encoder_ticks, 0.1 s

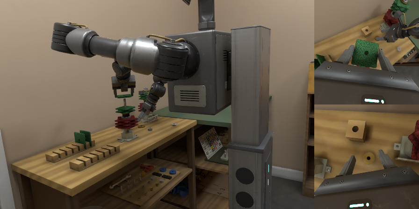R joints 90 44 -115 111 -39 -32 -54, 587 -242 58, 54 19 -82, 33 -95 0, 68. L joints 106 17 -99 121 -53 -28 -35, 518 -30 242, 49 -51 -71, -72 -70 0, 71. Torso joints 720. Base. Camera -313 910 418, 55 -82 -19, -84 -55 -6
3071,2551,745,3308,1607,1684,1430,68,3251,2238,918,3425,1439,1735,1644,71,720,0,0,2048

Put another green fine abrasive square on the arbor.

3071,2551,745,3308,1607,1685,1430,68,3249,2237,917,3423,1440,1733,1643,71,719,0,0,2048
